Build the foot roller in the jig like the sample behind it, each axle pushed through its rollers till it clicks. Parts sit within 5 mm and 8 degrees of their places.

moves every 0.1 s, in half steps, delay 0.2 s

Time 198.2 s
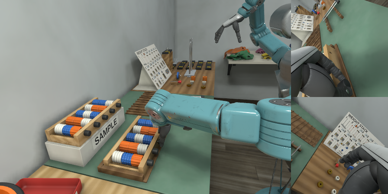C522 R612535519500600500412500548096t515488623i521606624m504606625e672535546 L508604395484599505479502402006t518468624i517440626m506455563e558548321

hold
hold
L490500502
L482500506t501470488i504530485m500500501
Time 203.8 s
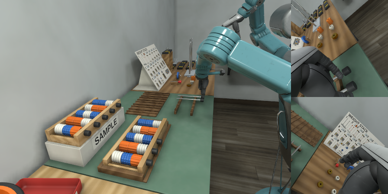C522 R612535519500600500412500548096t515488623i521606624m504606625e672535546 L572598487500600500483500401019t516477624i515429625m506457574e555524397

hold
L500518500
L500536500
L500542500498500499500e486528507
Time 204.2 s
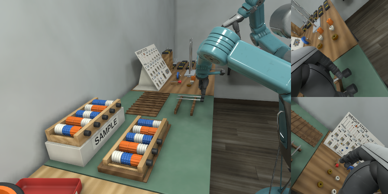C522 R612535519500600500412500548096t515488623i521606624m504606625e672535546 L572598488500600500483500401019t516477624i515429625m506457574e555524398

L500534500e485534503
L498520499e490522502
Le497506500
hold
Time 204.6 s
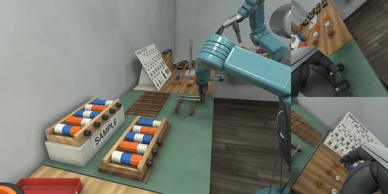C522 R612535519500600500412500548096t515488623i521606624m504606625e672535546 L572606488500600500483500401019t516477624i515429625m506457574e553529400

hold
L500500500t500498500i500502500
Lt500496500i500504500
Li500504500
Lt499496500i499504500
Lt499497500i499504500
